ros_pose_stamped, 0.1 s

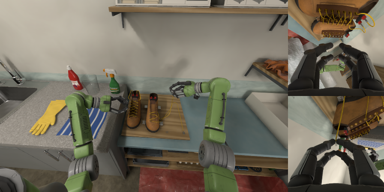R 676 -143 287, 49 69 -53, -87 39 -29, 0, tips 18 -8 146, 18 8 146, -18 4 147, -18 -6 147. L 563 155 241, 34 -83 -45, 83 4 56, 14, tips 18 15 147, 18 -15 147, -18 -15 147, -18 15 147. Base. Camera 117 14 731, 74 4 -67, 6 -100 1
right_pose: {position: {x: 0.6762, y: -0.1425, z: 0.2870}, orientation: {x: -0.532, y: 0.695, z: 0.146, w: 0.461}}
right_gripper: {position: 0.0003}
right_thumb: {thumb_x: 0.0184, thumb_y: -0.0080, thumb_z: 0.1461}
right_index: {index_x: 0.0184, index_y: 0.0083, index_z: 0.1460}
right_middle: {middle_x: -0.0184, middle_y: 0.0044, middle_z: 0.1473}
right_ring: {ring_x: -0.0184, ring_y: -0.0063, ring_z: 0.1472}
left_pose: {position: {x: 0.5631, y: 0.1550, z: 0.2414}, orientation: {x: 0.681, y: 0.510, z: -0.132, w: 0.508}}
left_gripper: {position: 0.0142}
left_thumb: {thumb_x: 0.0180, thumb_y: 0.0151, thumb_z: 0.1471}
left_index: {index_x: 0.0184, index_y: -0.0151, index_z: 0.1466}
left_middle: {middle_x: -0.0184, middle_y: -0.0146, middle_z: 0.1467}
left_ring: {ring_x: -0.0184, ring_y: 0.0147, ring_z: 0.1469}
base: {forward: 0.0000, left: 0.0000, turn_left: 0.000}

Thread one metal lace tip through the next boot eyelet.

right_pose: {position: {x: 0.6669, y: -0.1197, z: 0.2483}, orientation: {x: -0.583, y: 0.680, z: 0.091, w: 0.435}}
right_gripper: {position: 0.0000}
right_thumb: {thumb_x: 0.0184, thumb_y: 0.0012, thumb_z: 0.1420}
right_index: {index_x: 0.0184, index_y: -0.0049, index_z: 0.1399}
right_middle: {middle_x: -0.0184, middle_y: -0.0116, middle_z: 0.1393}
right_ring: {ring_x: -0.0184, ring_y: 0.0099, ring_z: 0.1391}
left_pose: {position: {x: 0.5628, y: 0.1551, z: 0.2415}, orientation: {x: 0.681, y: 0.510, z: -0.131, w: 0.509}}
left_gripper: {position: 0.0143}
left_thumb: {thumb_x: 0.0180, thumb_y: 0.0152, thumb_z: 0.1470}
left_index: {index_x: 0.0184, index_y: -0.0156, index_z: 0.1466}
left_middle: {middle_x: -0.0184, middle_y: -0.0145, middle_z: 0.1467}
left_ring: {ring_x: -0.0184, ring_y: 0.0148, ring_z: 0.1468}
base: {forward: 0.0001, left: -0.0001, turn_left: 0.000}
